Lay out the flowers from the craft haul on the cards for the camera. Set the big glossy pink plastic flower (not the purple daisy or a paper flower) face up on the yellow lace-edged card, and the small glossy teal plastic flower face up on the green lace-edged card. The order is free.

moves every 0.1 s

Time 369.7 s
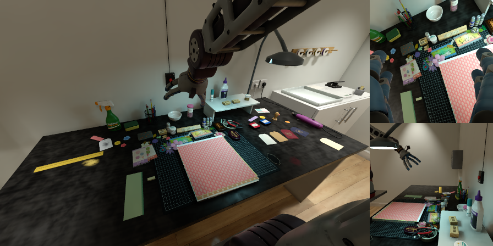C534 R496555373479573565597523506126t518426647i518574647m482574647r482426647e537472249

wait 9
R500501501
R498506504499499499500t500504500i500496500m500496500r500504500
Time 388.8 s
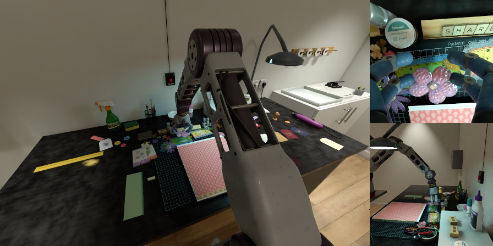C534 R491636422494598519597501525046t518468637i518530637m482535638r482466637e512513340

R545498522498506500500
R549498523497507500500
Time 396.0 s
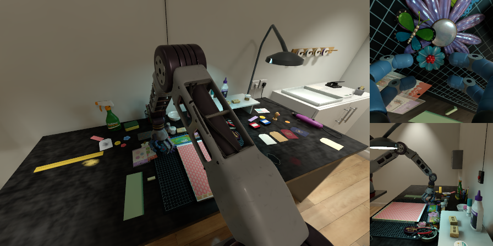C534 R463647386506598480589486458043t518471630i518530631m482529631r482471631e492520337

R500501500500500500500t500510500i500489500m500489500r500511500
Rt500511500i500489500m500489500r500511500
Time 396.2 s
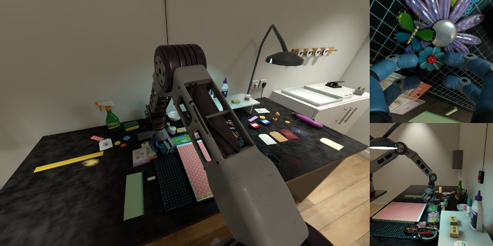C534 R463647386506598480590486458030t518477630i518523631m482523631r482477631e492520337

Rt500500499i500497499m500498499r500503499
Rt500500499i500496498m500498498r500503498
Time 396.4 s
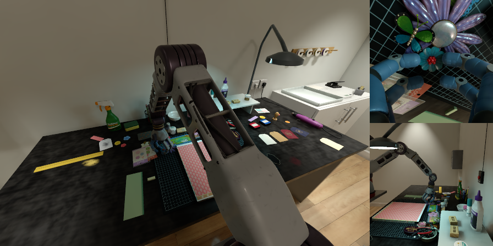C534 R463647386506598480590486458028t518478630i518522631m482520630r482480630e492520337

Ri500496497
Rt500503499i500496498m500497498r500503498
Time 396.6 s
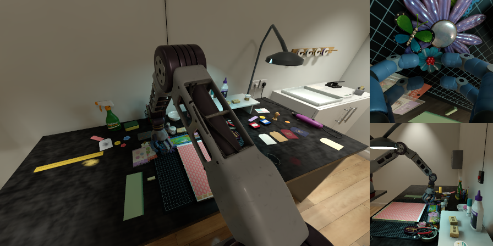C534 R463647386506598480589486458027t518477630i518521630m482520629r482481629e492520337

R500498499t500504499i500495498m500496499r500503499
R499495498t500505499i500495499r500503500
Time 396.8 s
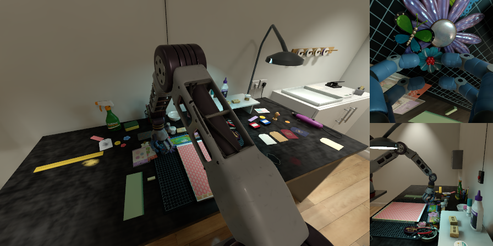C534 R463646385506598480589486458027t518478630i518521630m482517628r482483628e492520337

R498493496
R498492495t500505499i500494499m500498501r500502500
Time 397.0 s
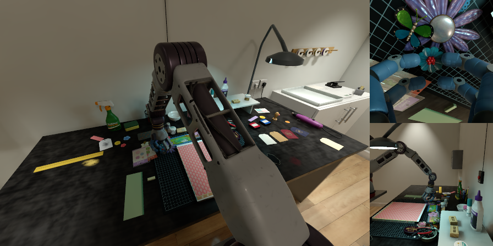C534 R462645384506598480589486458027t518479630i518521631m482516628r482484629e492519336

R498489495i500493498
R498485497
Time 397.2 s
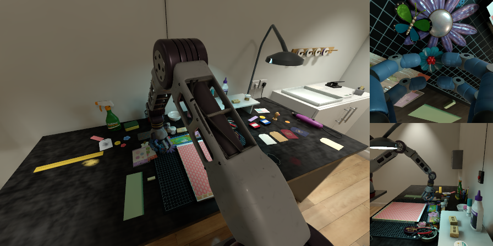C534 R462642384506598480589486458026t518479631i518521631m482515629r482485629e492517335

R499484498t500505498i500492497m500498500r500502500
R500486499
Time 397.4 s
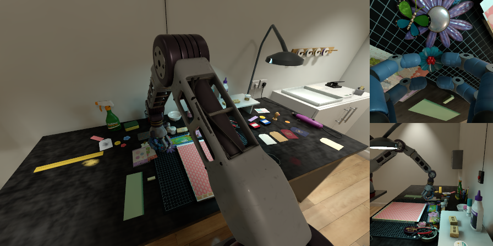C534 R462639383506598480589486458026t518479631i518521631m482514629r482486629e493515334

R500492500
Rt500506498i500491497m500499500r500502500
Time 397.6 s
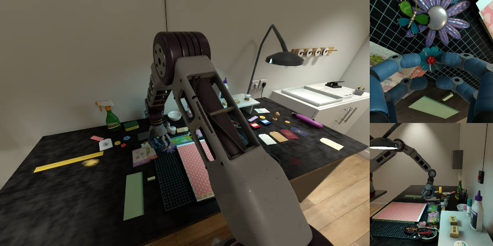C534 R462638383506598480589486458026t518479631i518521631m482514629r482486629e493514333

hold
hold
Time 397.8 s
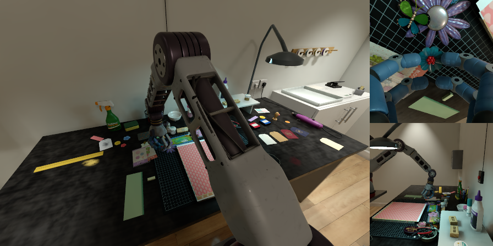C534 R462638383506598480589486458026t518479632i518521632m482513629r482488629e493514333

R505500505500499501500t500507497i500490496m500498499r500502499
R510500511
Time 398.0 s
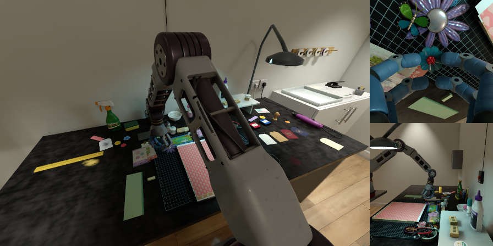C534 R463638385505598480590487458025t518479632i518521632m482512628r482488628e494514334

R517500519501498503500i500491496m500499500r500499500
R522500525501497504500t500506498i500492497m500501501r500498501
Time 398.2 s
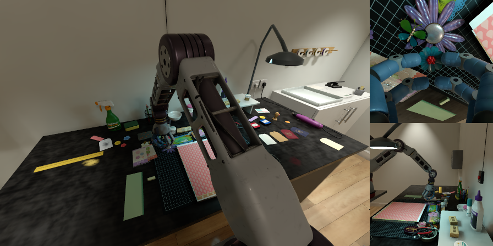C534 R467638389503598481591489460025t518479632i518521632m482512628r482488628e496515335

R528499531501497505500i500493497m500502501
R531501534502496505500t500505498m500503501r500498501
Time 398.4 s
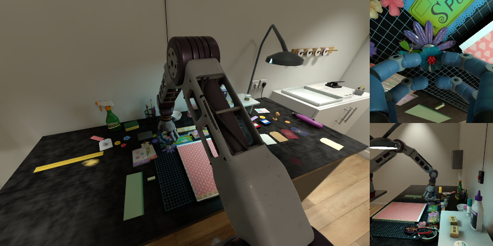C534 R473638396500598481592492462025t518480632i518521632m482513629r482487629e500516338

R531504535502496505500i500494498r500498501
R527509531502496505500m500502501r500498501
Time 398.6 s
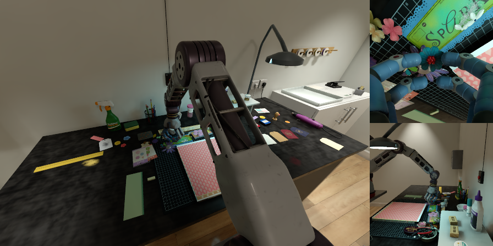C534 R479639403497598482593496464025t518480632i518521632m482514629r482486629e504519342

R518515521t500504498r500498501
R509520510i500495498m500501501
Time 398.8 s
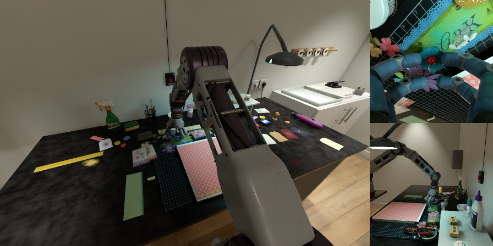C534 R482642407495598483594498466025t518480632i518521632m482515630r482485630e507522345

R502518503
R501512500i500494497
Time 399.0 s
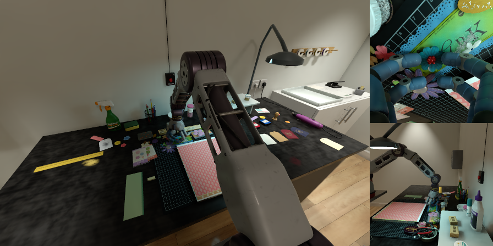C534 R482646407496598483594498466025t518480632i518521632m482515630r482485630e507525347

R500505500t500505498i500493497m500499500r500501500
Rm500499499
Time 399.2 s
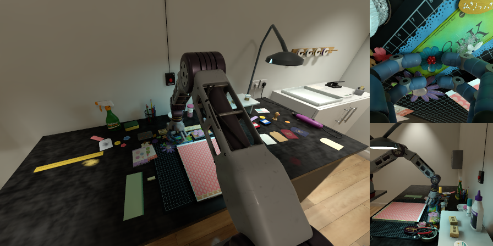C534 R482646407496598483594498466025t518480632i518521632m482515630r482485630e507525347

Ri500492497m500498499r500502499
R500501499t500506497
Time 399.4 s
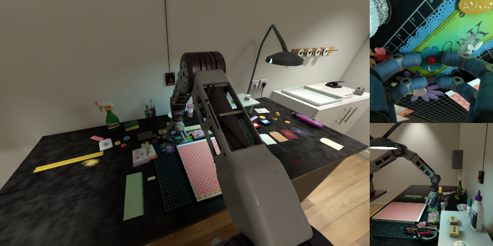C534 R482646407496598483594498466025t518480632i518521632m482514630r482486630e507525347

hold
Rt500501499i500497498m500504501r500496501
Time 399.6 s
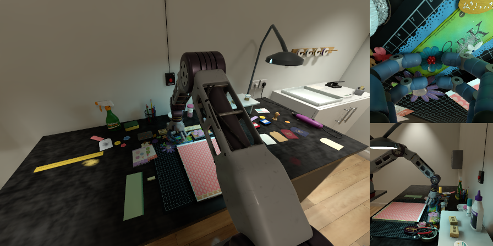C534 R482647407496599483594498466025t518480632i518521632m482514629r482486629e507525347

Rt500493499i500505499m500513502r500487502
Rt500488501i500511500m500518503r500482503
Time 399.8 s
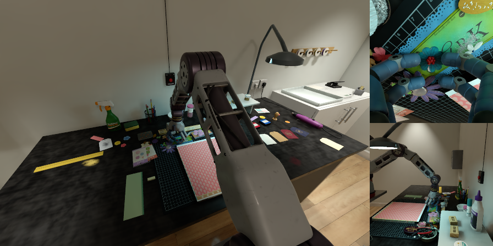C534 R482647407496598483594498466030t518477631i518522631m482521631r482480631e507525347

Rt500487502i500513501m500515502r500485502
Rt500491501i500511501r500491501
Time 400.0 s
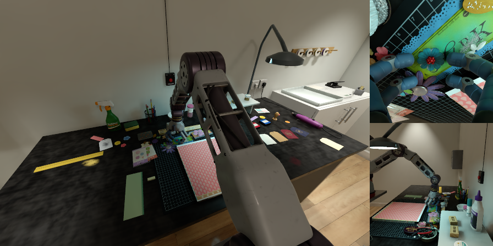C534 R482646407496598483594498466044t518469632i518529631m482530632r482470632e507525347

Rt500494501i500508501m500504500r500496500
Rt500497500i500507501
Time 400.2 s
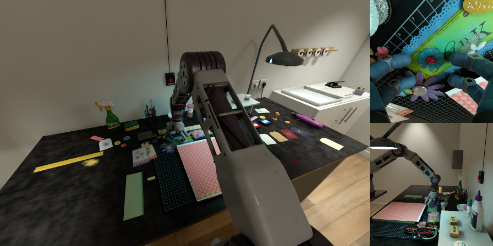C534 R482646407496599483594498466051t518465633i518532631m482532632r482468632e507525347

R500500500
R500494500t500500499
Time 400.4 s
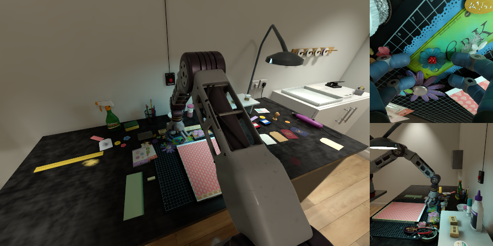C534 R482646407496598483594498466054t518465633i518535632m482533632r482467632e507525347

R500485499502500501500t500500502i500506503m500502502r500498502
R501475498505499503500t500497507i500505507m500506507r500495507
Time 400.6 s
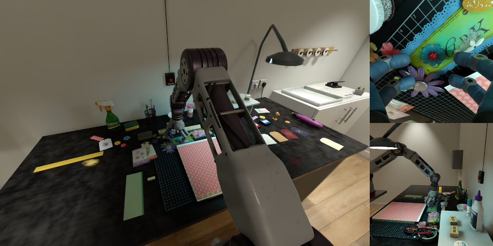C534 R482642407495599485594500466058t518465633i518538634m482534633r482466633e507523346

R501469497508498504500t500494511i500504510m500507510r500494510
R501472493511497506500t500492512i500505512m500506511r500493511
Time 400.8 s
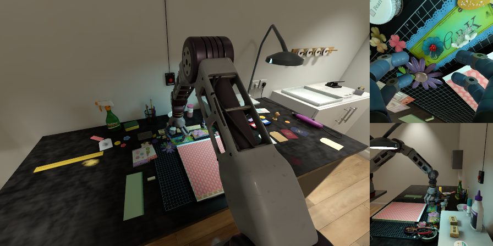C534 R482636406492599491595505468066t518460641i518542640m482540640r482461640e509517342

R501477488514495508500t500491507i500507508m500510508r500489508
R501482484516495508500t500490503i500509504m500512505r500488505
